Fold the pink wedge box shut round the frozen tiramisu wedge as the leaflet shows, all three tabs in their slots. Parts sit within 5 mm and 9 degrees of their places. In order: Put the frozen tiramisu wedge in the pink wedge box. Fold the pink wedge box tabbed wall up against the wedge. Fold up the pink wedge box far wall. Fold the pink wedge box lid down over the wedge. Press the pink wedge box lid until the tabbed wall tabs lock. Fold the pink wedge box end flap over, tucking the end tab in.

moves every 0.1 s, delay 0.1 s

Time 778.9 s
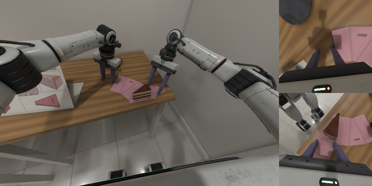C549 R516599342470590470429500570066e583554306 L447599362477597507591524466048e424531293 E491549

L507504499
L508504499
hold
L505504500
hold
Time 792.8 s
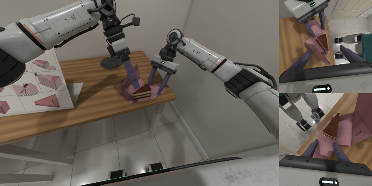C549 R516599342470591470429500570066e583553305 L490574333531593481524474406127e420526291 E491549

R500510500
hold
R500511500
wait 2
L500506505499497496500
L499511508498494493500
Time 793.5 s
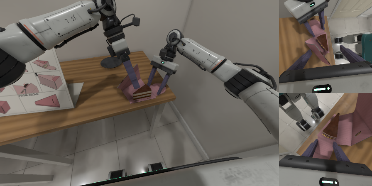C549 R516599342470591470429500570066e583554306 L490574334532593482524473407127e420526292 E491549

L500515508497492490500
L504517507497490488500
L506519506497489488500
L507519505497490488500
L507519504498490488500
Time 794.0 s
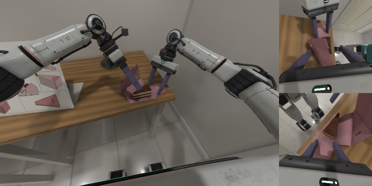C549 R516599342470591470429500570066e583554305 L492583337553584484533463413127e411536290 E491549

L506517503498490489500
L506510499498493492500
L507503494499497495500
L505497492500503500500
L502493492501509504500
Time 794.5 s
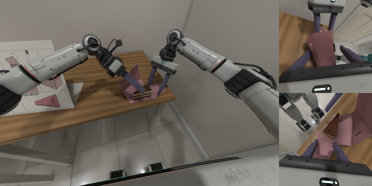C549 R516599342470591470429500570066e583554306 L495588336566575489537456418127e403546286 E491549

L503492491502512507500
L503494491502512509500
L504495491501512510500
L505496491500511510500
L505497493499509510500
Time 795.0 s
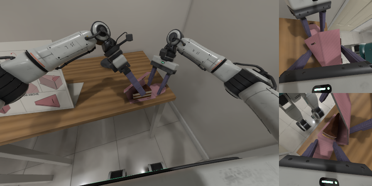C549 R516599342470591470429500570066e583554305 L497584330550584479525463411128e411539290 E491549

L505499495499506509497
L506504496504502507500
L506508498509498505494
L505507499510497503500
L505506499509497502490
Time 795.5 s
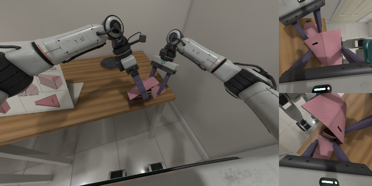C549 R516599342470591470429500570066e583554305 L500585328537592484526474407123e418534292 E491549

L504505501508496500500
L504504500507497498490
L503503503506497498500
L504503502506497498490
L503503504506496497500
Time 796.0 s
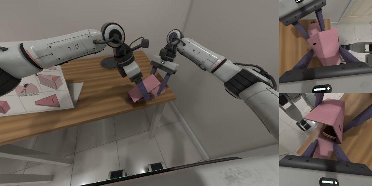C549 R516599342470590470429500570066e583554305 L501588329537593503536488407101e412532290 E491549

L503502503505496497490
L502502504503497497490
L503501502502499498494
L502501503502499498500
L502500502502499498500
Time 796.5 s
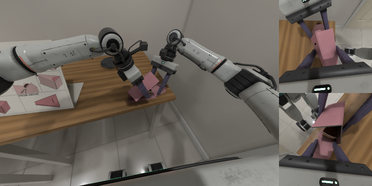C549 R516599342470590470429500571066e583554305 L502589331539591514544495410086e409532289 E491549

L501501502
hold
L501501501
hold
hold
R500501501500500500500 L500501501500500500500
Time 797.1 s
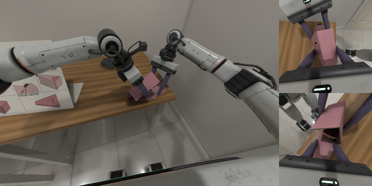C549 R516599342470590470429500571066e583554305 L502589332540590516545496411085e408532288 E491549

hold
hold
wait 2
R499504500
R499507500
R500509500 L501500500499500498500
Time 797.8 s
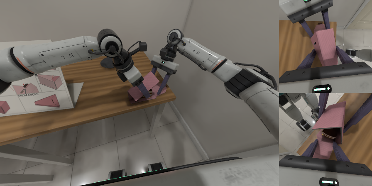C549 R516599342470590470429500570066e583553305 L502589332539591516546496411086e408532288 E491549

R500511500500500500494 L501499501498500497496
L502499501498499497500
L502499502498498497490
L502500502498497496490
L502500503499497496490
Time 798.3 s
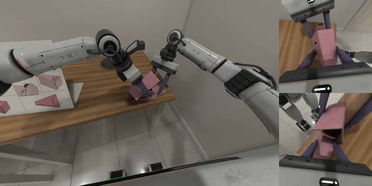C549 R516599342470590469429500570061e583554305 L502589333543589515548492413078e407534288 E491549

L502500502500497497496
L502501503500496498490
L502501502500496498500
L503501501501497499493
L502502502502496500500
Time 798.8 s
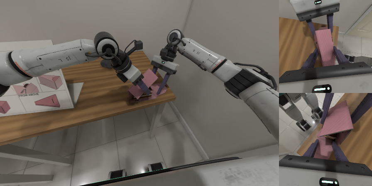C549 R516599342470590470429500570061e583554305 L503588334545587520555490417061e405535287 E491549

L502501502503496500496
L502501502502496500497
L501501502501497501497
L501502502500498501500
L500502502500499500500
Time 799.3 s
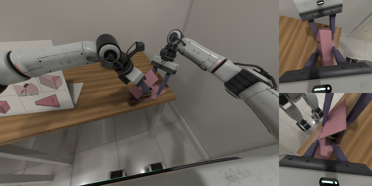C549 R516599342470590470429500570061e583554305 L503589335542587527561494421058e406533287 E491549

L501502501500499500500
hold
hold
hold
R500501501500500500500 L500501501500500500500
hold
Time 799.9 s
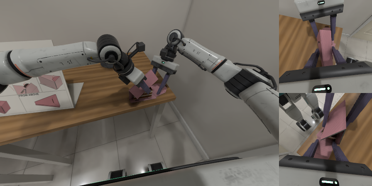C549 R516599342470590470429500570061e583554305 L503589335541587528563495422055e406533288 E491549

hold
hold
hold
R500504500 L500500500500502500500
R500507500 L499500499500504501513
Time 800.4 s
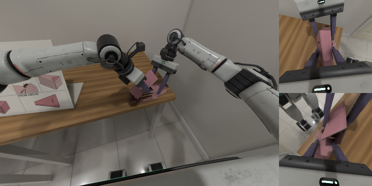C549 R516599342470590470429500570060e583553305 L503589335541587528563495422055e406533287 E491549

R500510500 L498500498498506501500
R500511500 L499499497497507500523
R500512500 L500499496497508499500
L500500496497507500509
L501501495498507502500
